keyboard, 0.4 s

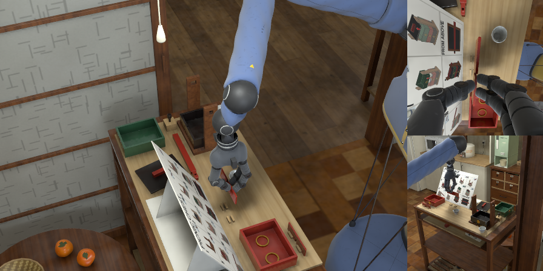R 67 1311 1122, 6 100 0, 93 -6 36, 0, tips 0 -11 175, 15 11 177, -15 11 177. Base. Camera 1478, -1 70 71, 100 1 0

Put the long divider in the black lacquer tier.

> a13 r48 w59
